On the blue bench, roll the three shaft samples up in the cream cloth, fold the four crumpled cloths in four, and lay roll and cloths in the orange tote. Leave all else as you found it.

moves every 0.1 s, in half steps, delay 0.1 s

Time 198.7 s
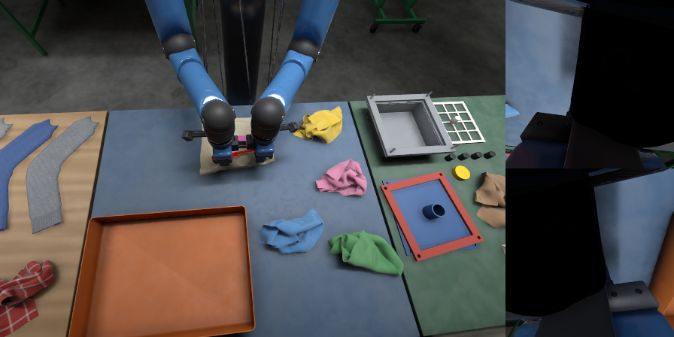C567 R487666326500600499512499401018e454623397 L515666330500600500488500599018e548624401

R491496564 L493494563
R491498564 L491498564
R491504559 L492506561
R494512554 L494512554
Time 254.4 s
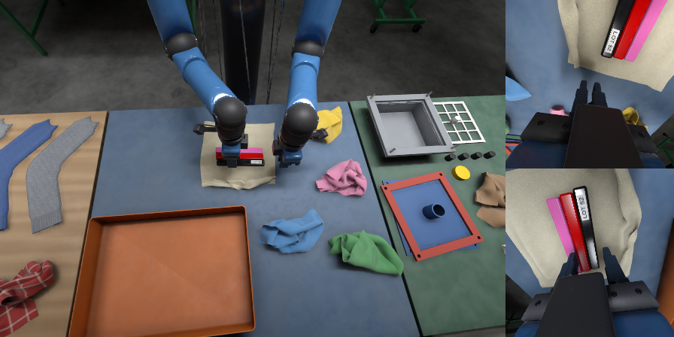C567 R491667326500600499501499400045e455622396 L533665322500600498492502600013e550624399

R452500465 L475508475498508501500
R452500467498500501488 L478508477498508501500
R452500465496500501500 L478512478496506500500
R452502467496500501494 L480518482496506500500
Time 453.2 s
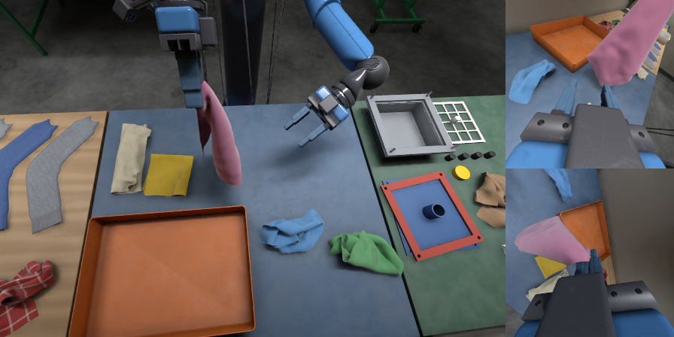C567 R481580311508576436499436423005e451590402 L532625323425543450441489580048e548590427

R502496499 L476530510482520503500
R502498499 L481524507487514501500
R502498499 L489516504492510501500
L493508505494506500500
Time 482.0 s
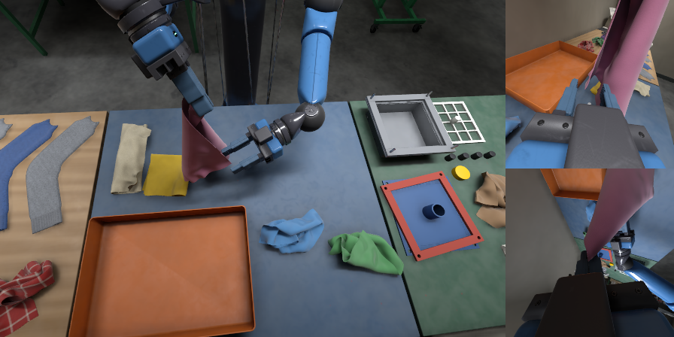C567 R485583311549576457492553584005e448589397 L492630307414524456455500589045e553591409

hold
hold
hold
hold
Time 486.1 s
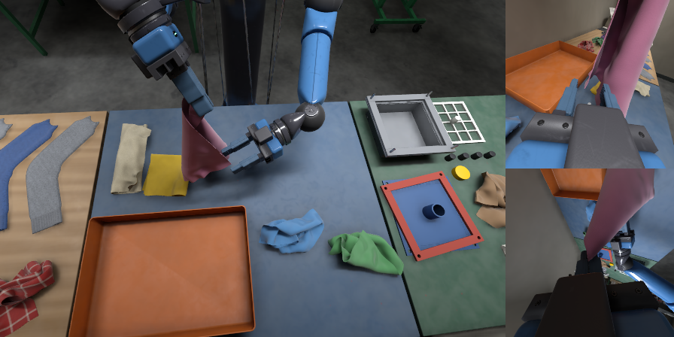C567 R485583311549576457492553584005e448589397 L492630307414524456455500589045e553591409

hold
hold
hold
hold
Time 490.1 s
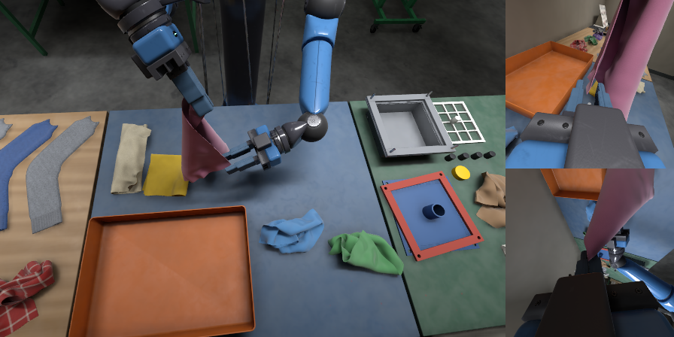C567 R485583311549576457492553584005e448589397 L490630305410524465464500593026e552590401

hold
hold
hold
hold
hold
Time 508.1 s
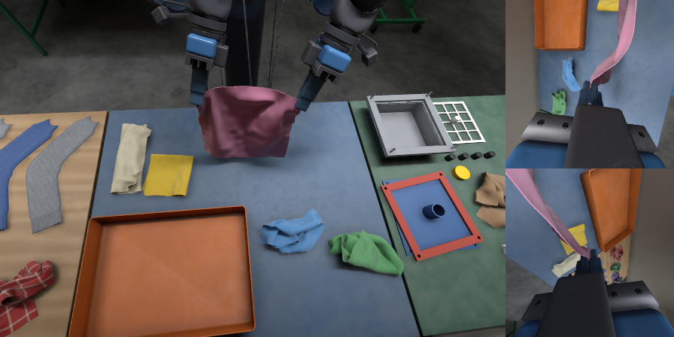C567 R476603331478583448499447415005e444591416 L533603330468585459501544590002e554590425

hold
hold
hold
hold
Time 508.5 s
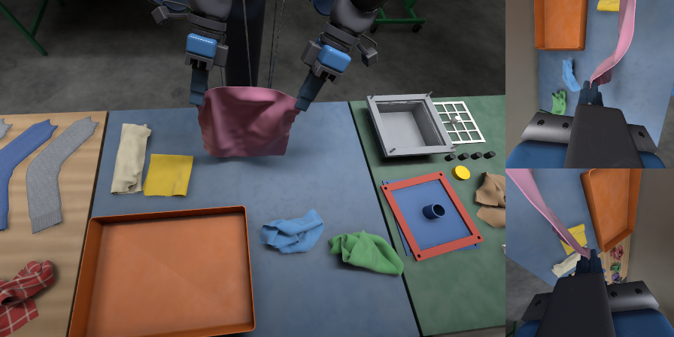C567 R476603331478583448499447415005e444591416 L533603330468585459501544590002e554590425

hold
hold
hold
hold
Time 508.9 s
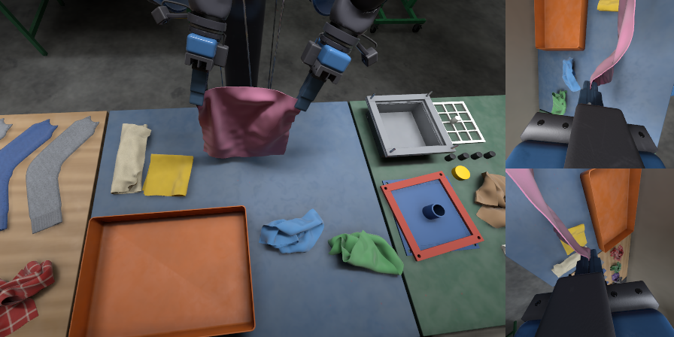C567 R476603331478583448499447415005e444591416 L533603330468585459501544590002e554590425

hold
hold
hold
hold
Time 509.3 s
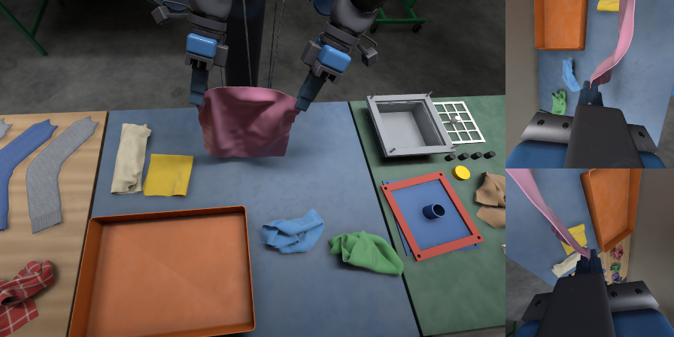C567 R476603331478583448499447415005e444591416 L533603330468585459501544590002e554590425

hold
hold
hold
hold
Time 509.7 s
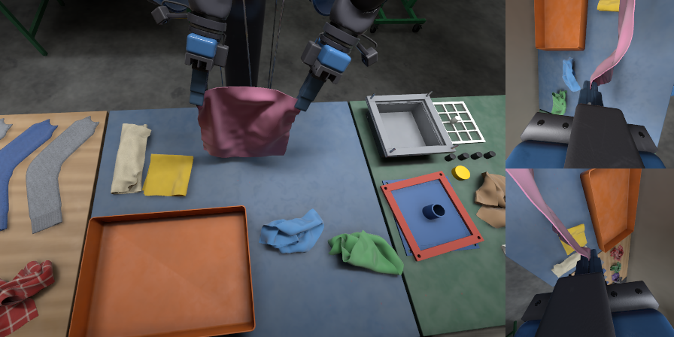C567 R476603331478583448499447415005e444591416 L533603330468585459501544590002e554590425

hold
hold
hold
hold
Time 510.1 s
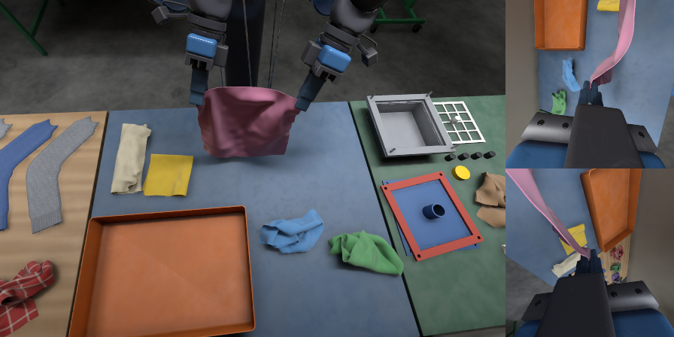C567 R476603331478583448499447415005e444591416 L533603330468585459501544590002e554590425

hold
hold
hold
hold
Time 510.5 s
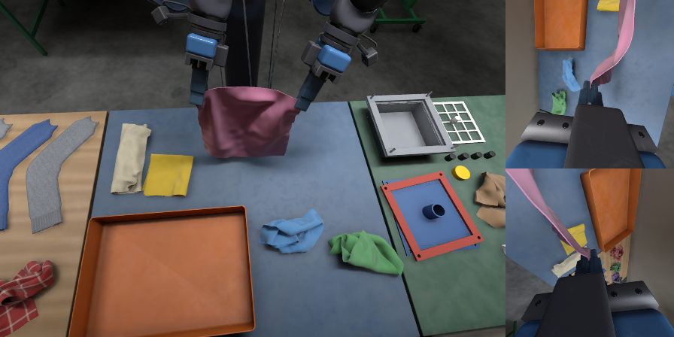C567 R476603331478583448499447415005e444591416 L533603330468585459501544590002e554590425

hold
hold
hold
hold
hold
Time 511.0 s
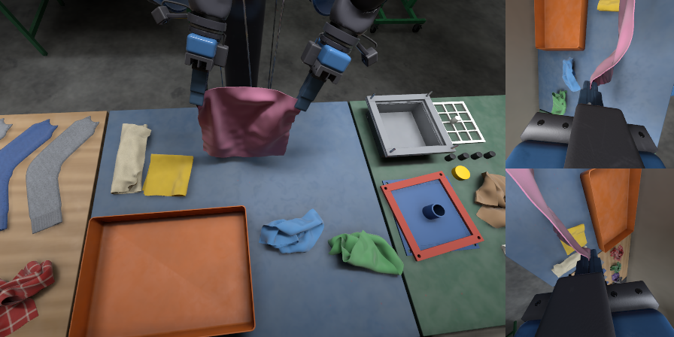C567 R476603331478583448499447415005e444591416 L533603330468585459501544590002e554590425

hold
hold
R499504509502500499500 L503504507502500499500
R498508516504500500500 L506508515504500499500
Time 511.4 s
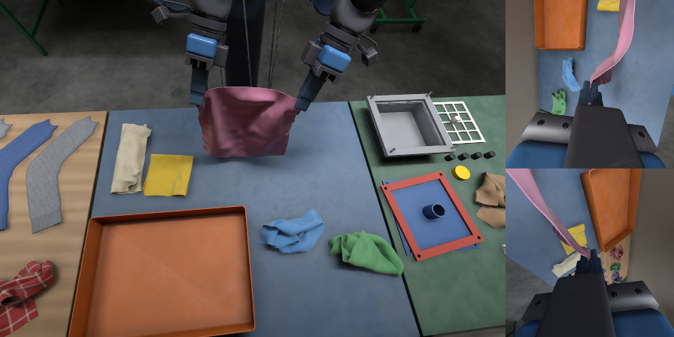C567 R476603331478583449499447415005e444591416 L533603330468585459501544590002e554590425

R494510524506500500500 L510510524506500500500
R493514531508500499500 L513516532509500501500
R491526538509500501500 L513526538511500500500
R491534536512500502500 L512532536510500498500
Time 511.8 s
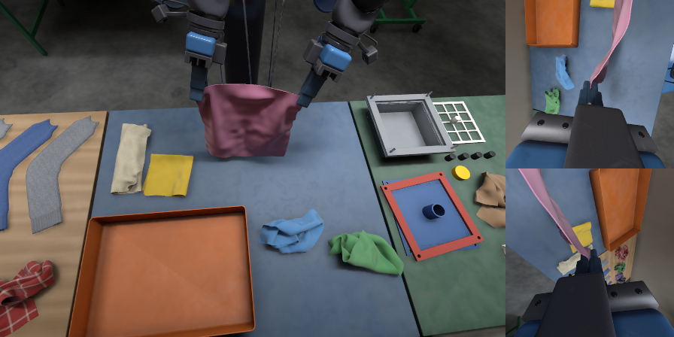C567 R474607338478586453499452412005e440591420 L536607337468588464501538593002e553589430

R493538514512500502500 L510536513510500498500
R495538487510502504500 L506538489511500500500
R497534467509504505500 L504536468509500501500
R500532457509504505500 L502532456506500500500
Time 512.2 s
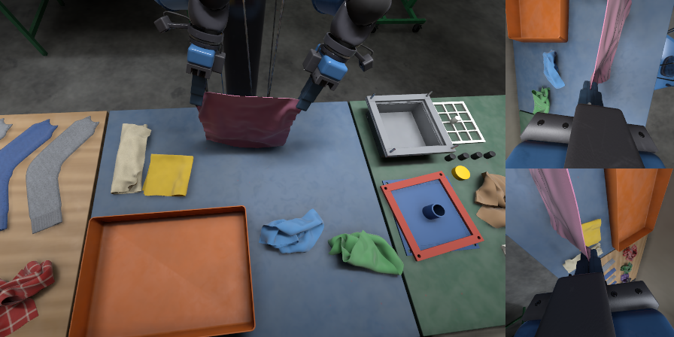C567 R473614338476588460499458409005e440591421 L537614337469590470501532595002e553589430

R499530455509502505500 L500530452506500500500
R499528455507500506500 L501528454506500500500
R499526455506502504500 L500528457
R498526458506502504500 L498528458504500499500
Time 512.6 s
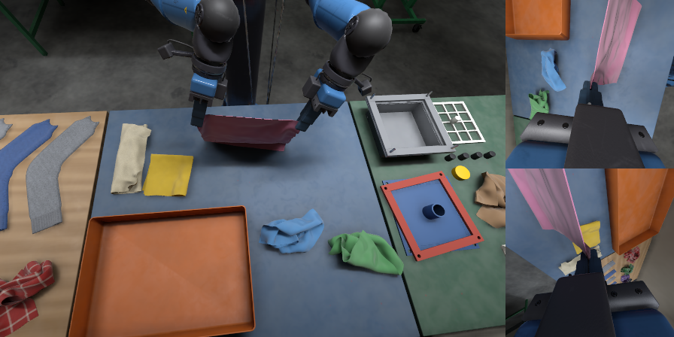C567 R473621328472590466499464407005e446591413 L537621327469591475501527596002e553591420

R500528457506502504500 L498528458504500500500
R499530455504502505500 L499530455504500500500
R499532455506500504500 L499532455504500500500
R500532457505500502500 L500530457504500499500
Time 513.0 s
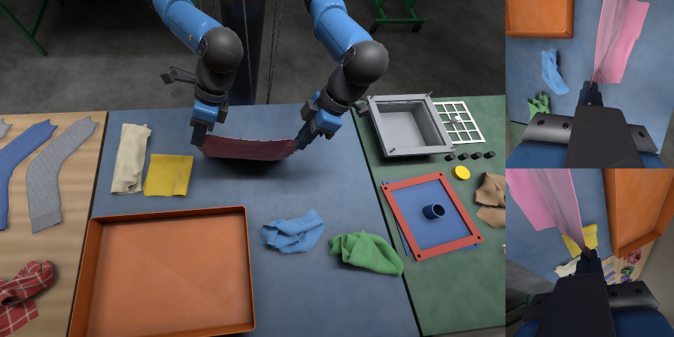C567 R472629317468590471499469405005e452590402 L537629316468592478501523597002e553591407

R500530457505502502500 L500530457504500499500
R501530459504502505500 L501530459
R501530459503500503500 L501532459503500501500
R501532459503500501500 L499534460
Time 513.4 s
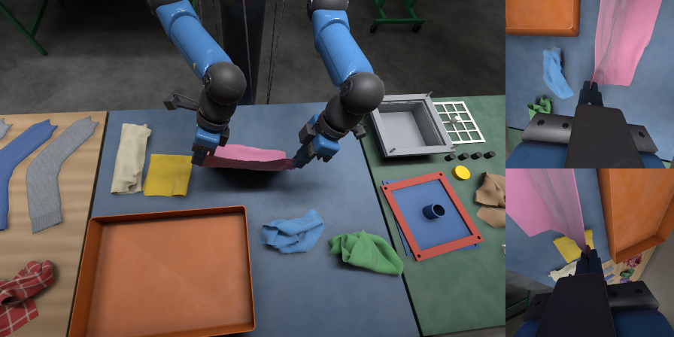C567 R473635309465590475498472404005e455588395 L537635308469593480501521598002e554590400

R499534460503500501500 L499534460502500499500
R499536460503500503500 L501534459502500499500
R501534459 L501534459502500499500
R501532461501500502500 L500534461502500499500
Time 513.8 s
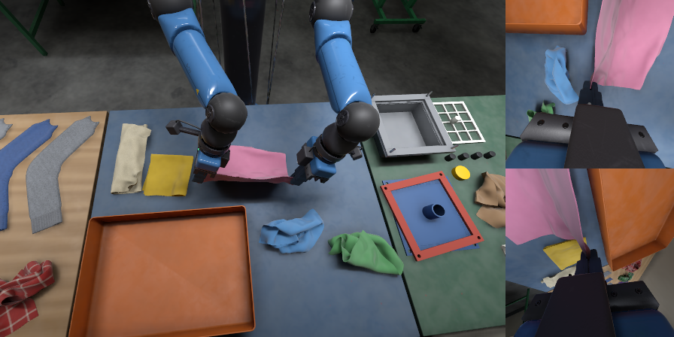C567 R472643300463590477499475403005e459586386 L537643298469593482502519598002e554588390

R499530466 L499528466502500499500
R500524472501500502500 L500524472502500499500
R500516478 L501518480
R499512487 L501512487
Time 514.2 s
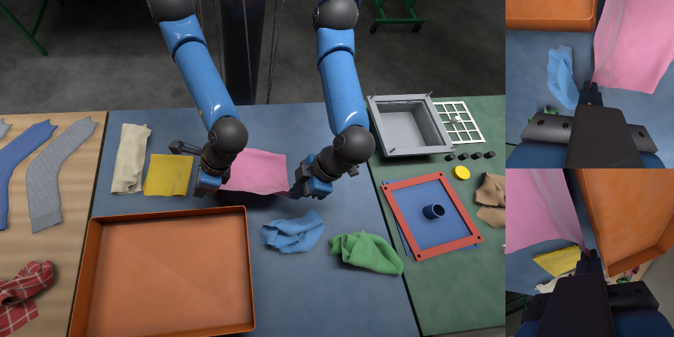C567 R472649292462590478499476403005e462582378 L537650291469594484502518598002e554585381

R500506494 L500504494
hold
hold
hold
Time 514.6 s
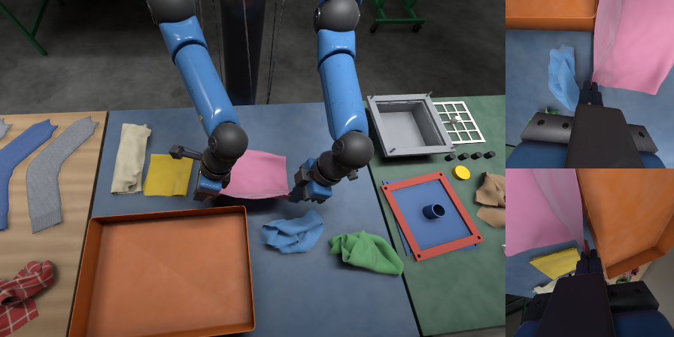C567 R472651291462590478499476403005e463581375 L537651290469594484502518598002e554584379

hold
hold
hold
hold
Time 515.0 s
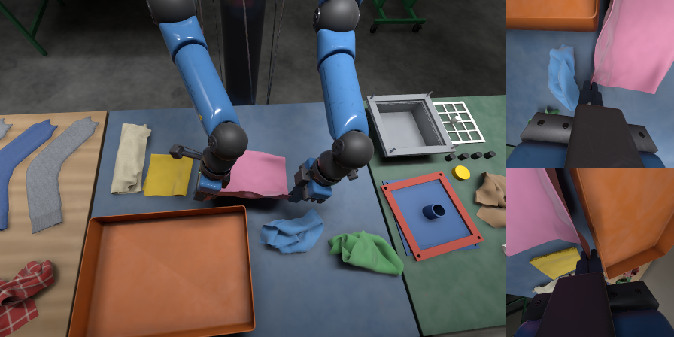C567 R472651291462590478499475403005e463581375 L537651290469594484502518598002e554584379

hold
hold
hold
hold
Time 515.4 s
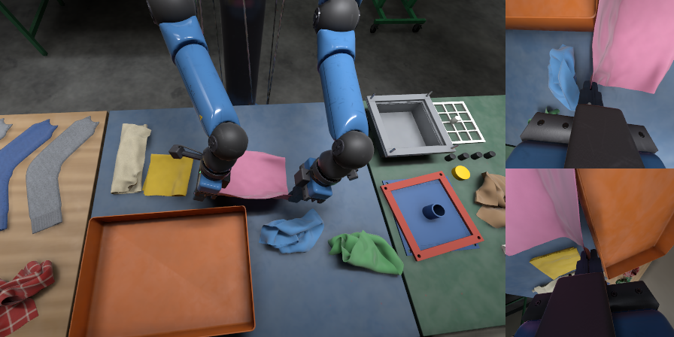C567 R472651291462590478499476403005e463581375 L537651290469594484502518598002e554584379

hold
hold
hold
hold
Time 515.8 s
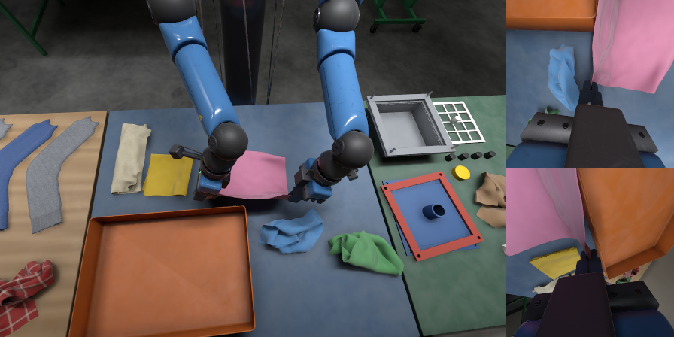C567 R472651291462590478499475403005e463581375 L537651290469594484502518598002e554584379

hold
hold
hold
hold
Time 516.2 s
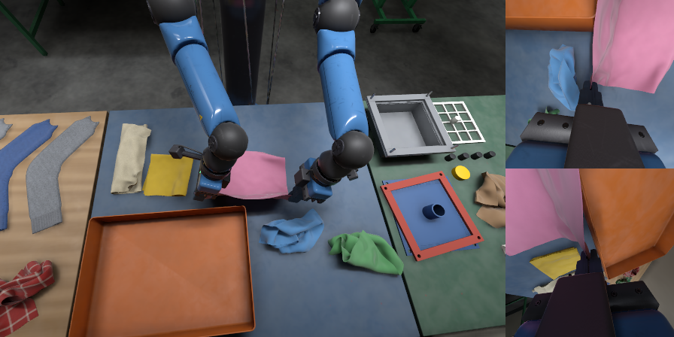C567 R472651291462590478499476403005e463581375 L537651290469594484502518598002e554584379

hold
hold
hold
hold
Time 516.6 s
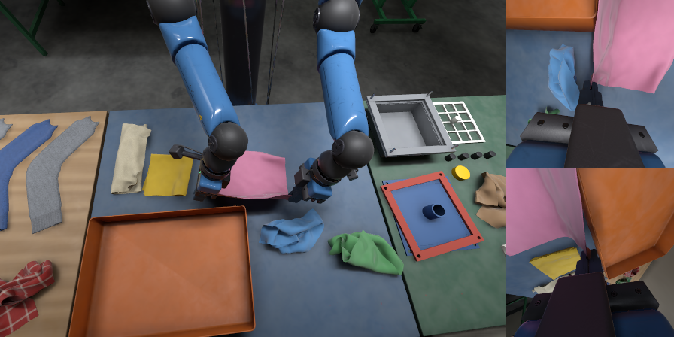C567 R472651291462590478499475403005e463581375 L537651290469594484502518598002e554584379

hold
hold
hold
hold
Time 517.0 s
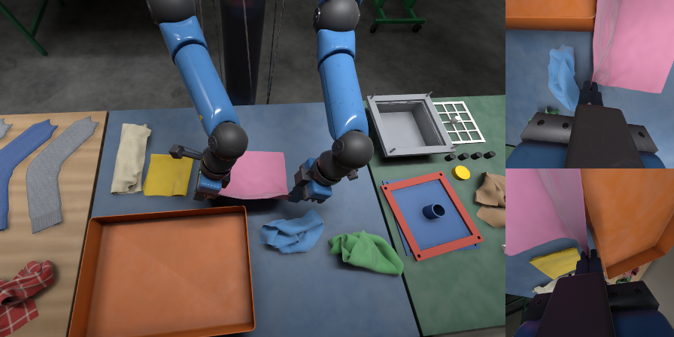C567 R472651291462590478499475403005e463581375 L537651290469594484502518598002e554584379

hold
hold
hold
hold
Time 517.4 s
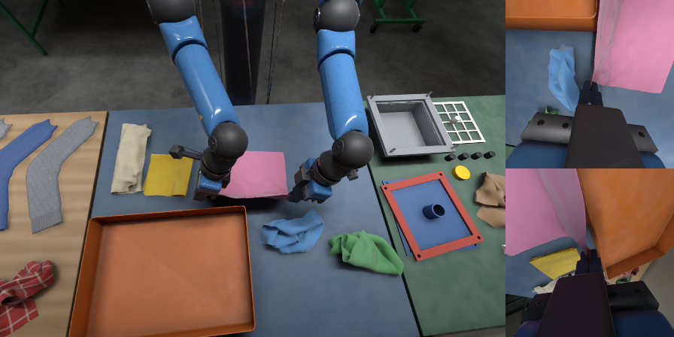C567 R472651291462590478499475403005e463581375 L537651290469594484502518598002e554584379

hold
hold
hold
hold
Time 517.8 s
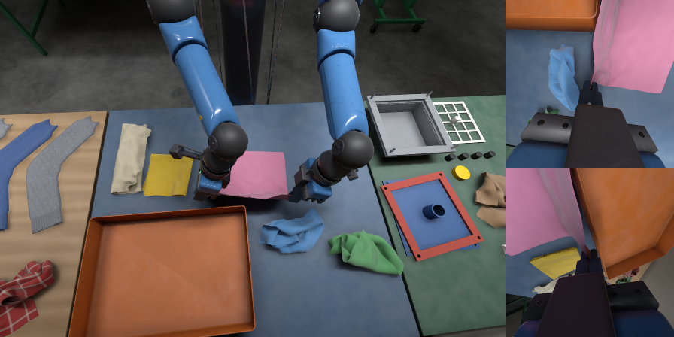C567 R472651291462590478499475403005e463581375 L537651290469594484502518598002e554584379

hold
hold
hold
hold
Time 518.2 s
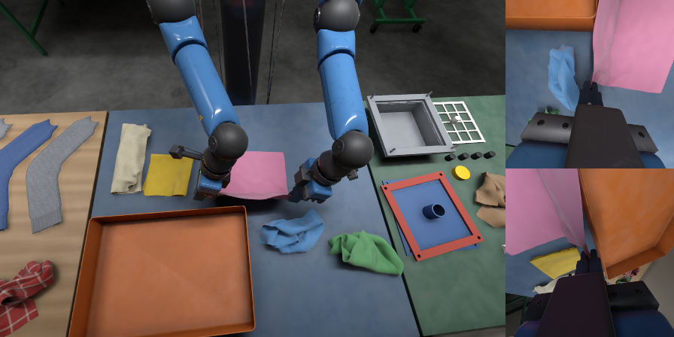C567 R472651291462590478499476403005e463581375 L537651290469594484502518598002e554584379

hold
hold
hold
hold
